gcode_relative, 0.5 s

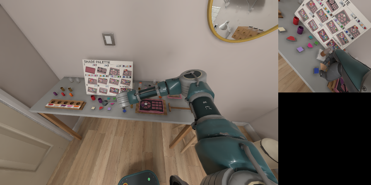R 547 5 68, 0 0 -100, 100 -2 0, 11, tips 15 28 124, 15 65 125, 7 44 71, -9 41 63, -22 39 57. Base. Camera 133 -19 628, 68 -15 -72, -22 -98 0

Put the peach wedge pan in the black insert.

G91 G1 X20.9 Y-107.4 Z-1.6 A0.0 B-0.2 C31.8 S0.0
